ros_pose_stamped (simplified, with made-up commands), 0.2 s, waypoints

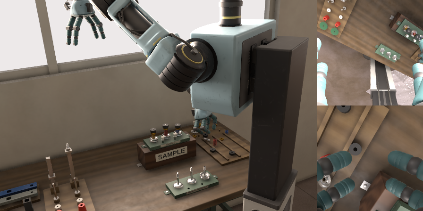R 258 -268 125, -31 0 -95, -1 100 1, 35, tips 19 -26 110, 19 25 110, -19 26 110, -19 -26 111. L 559 115 606, 0 0 -100, 0 -100 0, 112, tips 19 66 131, 19 -66 131, -19 -66 131, -19 66 131. Base. Camera -323 847 777, 57 -73 -37, -80 -59 -5
right_pose: {position: {x: 0.2579, y: -0.2679, z: 0.1247}, orientation: {x: 0.007, y: -0.988, z: -0.003, w: 0.157}}
right_gripper: {position: 0.0351}
right_thumb: {thumb_x: 0.0186, thumb_y: -0.0259, thumb_z: 0.1103}
right_index: {index_x: 0.0186, index_y: 0.0255, index_z: 0.1099}
right_middle: {middle_x: -0.0186, middle_y: 0.0260, middle_z: 0.1103}
right_ring: {ring_x: -0.0186, ring_y: -0.0261, ring_z: 0.1106}
left_pose: {position: {x: 0.5589, y: 0.1147, z: 0.6064}, orientation: {x: -1.000, y: 0.000, z: 0.001, w: 0.000}}
left_gripper: {position: 0.1117}
left_thumb: {thumb_x: 0.0186, thumb_y: 0.0661, thumb_z: 0.1310}
left_index: {index_x: 0.0186, index_y: -0.0661, index_z: 0.1310}
left_middle: {middle_x: -0.0186, middle_y: -0.0661, middle_z: 0.1310}
left_ring: {ring_x: -0.0186, ring_y: 0.0661, ring_z: 0.1310}
base: {forward: 0.0000, left: 0.0000, turn_left: 0.000}

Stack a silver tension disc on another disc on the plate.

right_pose: {position: {x: 0.3060, y: -0.3264, z: 0.1188}, orientation: {x: -0.049, y: -0.985, z: -0.010, w: 0.163}}
right_gripper: {position: 0.0355}
right_thumb: {thumb_x: 0.0186, thumb_y: -0.0260, thumb_z: 0.1104}
right_index: {index_x: 0.0186, index_y: 0.0257, index_z: 0.1100}
right_middle: {middle_x: -0.0186, middle_y: 0.0260, middle_z: 0.1098}
right_ring: {ring_x: -0.0186, ring_y: -0.0261, ring_z: 0.1107}
left_pose: {position: {x: 0.5590, y: 0.1148, z: 0.6063}, orientation: {x: -1.000, y: 0.000, z: 0.001, w: 0.001}}
base: {forward: -0.0002, left: 0.0001, turn_left: 0.000}
